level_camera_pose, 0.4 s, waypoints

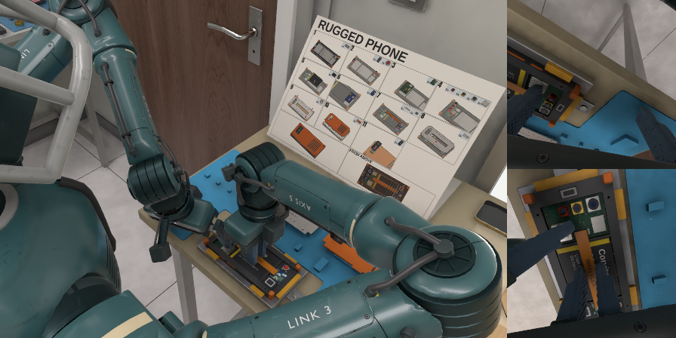R 24 622 451, 0 100 0, 67 0 74, 12. L -83 625 500, 22 93 30, -91 9 41, 110. Base. Camera 1495, 2 68 73, 100 -3 0
R506656363500600500567500574012 L479656375522593530409509541110 B500500500

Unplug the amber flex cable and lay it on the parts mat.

R506655363500600500567500574007 L479657375520593530409507541110
